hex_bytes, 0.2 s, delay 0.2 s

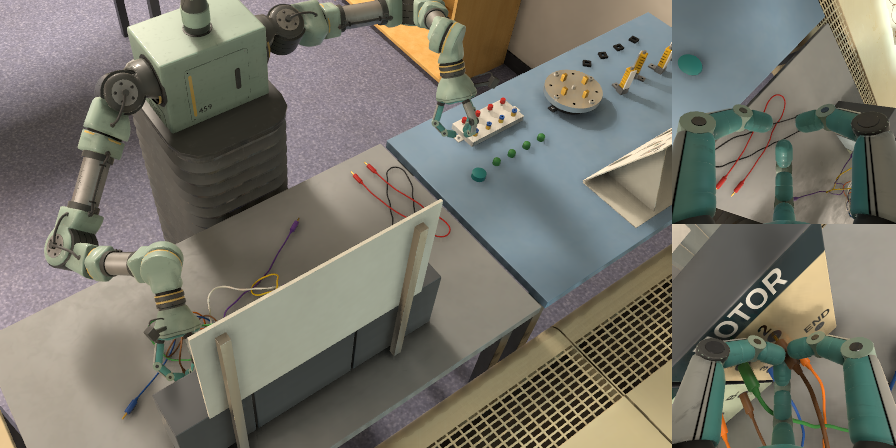R -251 1341 630, 24 60 -76, -62 70 35, 7, tips 0 -8 129, 12 6 133, -13 5 133. L 351 1229 1226, 24 83 -50, 37 -56 -74, 26, tips 0 21 133, 18 -10 133, -18 -11 133. Base. Camera 2317, 3 79 61, 100 -3 0

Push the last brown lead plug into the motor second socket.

8047E18258E080A7FDFFF800800800800800800800800800800800800800800800D06800800800800800800800800800800800800
